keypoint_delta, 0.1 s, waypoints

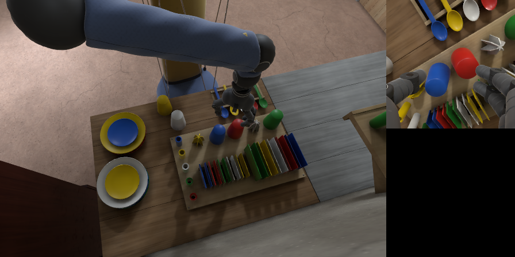R 163 773 385, 1 100 -1, 94 -1 -33, 82, tips 0 -53 177, 15 52 178, -15 52 178. Base. Camera 927, 1 92 39, 100 -1 0

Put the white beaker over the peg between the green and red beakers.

R409488516491499504499503499t500500500i500500500m500500500 B500501500
